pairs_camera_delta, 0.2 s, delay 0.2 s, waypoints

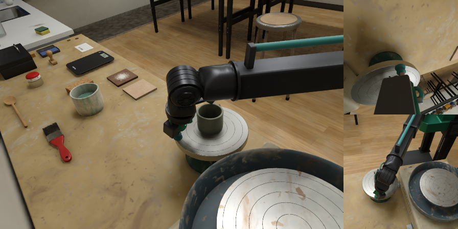R 14 61 640, -5 61 79, -75 -55 38, 40. Camera 560, -11 -77 -63

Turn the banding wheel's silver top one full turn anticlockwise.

position x=+19 y=+19 z=-25 rotation rx=-2.6 ry=+2.7 rz=+5.4
